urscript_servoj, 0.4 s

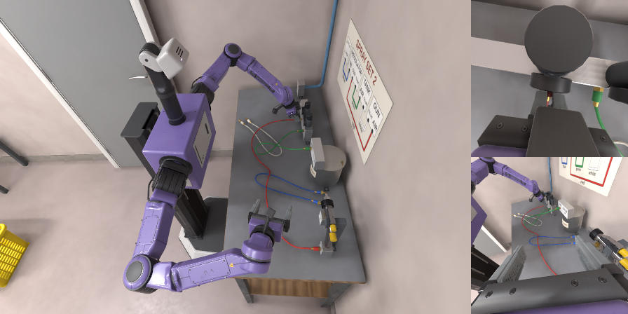R joints 149 97 43 111 121 86 -94, 435 -286 330, 17 89 -42, 99 -16 5, 94. L joints 126 69 27 105 -95 -52 60, 531 428 60, 39 11 -91, 8 -99 -9, 14. Torso joints 733. Base. Camera 460 -667 1080, -19 60 -77, 98 15 -12
servoj([2.5973, 1.6955, 0.7492, 1.9392, 2.1199, 1.4945, -1.6323]) # right
rq_move(0) # right
servoj([2.2004, 1.2073, 0.4766, 1.8330, -1.6539, -0.9033, 1.0425]) # left
rq_move(217) # left
set_torso([0.733])
set_base([0.000, 0.000, 0.0000])

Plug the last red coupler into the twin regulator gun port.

servoj([2.5958, 1.6820, 0.7411, 1.9305, 2.1317, 1.4872, -1.6380]) # right
servoj([2.1653, 1.1589, 0.4944, 1.7822, -1.6243, -0.8679, 1.0182]) # left
rq_move(255) # left
set_base([0.000, 0.000, -0.0004])
